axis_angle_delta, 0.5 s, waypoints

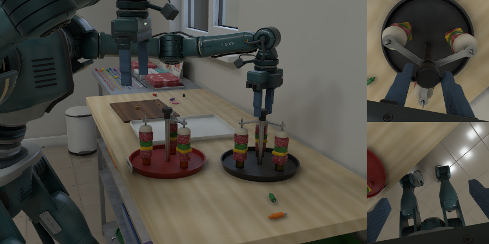R 346 -69 333, 0 0 -100, 0 -100 0, 110. L 623 266 175, 0 0 -100, 60 80 0, 40. Base. Camera 609 -907 499, -18 94 -30, 98 19 0

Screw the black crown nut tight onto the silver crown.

left position: 0.0 0.0 0.0; rotation: -0.02 0.09 1.00 0.2; gripper: 0.0
